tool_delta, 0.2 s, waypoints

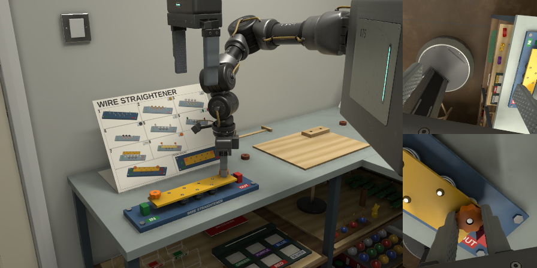R 57 495 1053, 0 100 0, 7 0 100, 28. L -14 112 630, 0 100 1, -43 -1 90, 110. Base. Camera 554, -1 33 94, 100 3 0

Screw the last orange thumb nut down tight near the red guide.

R500500500500500607490 L500501500500500500500 B500500500
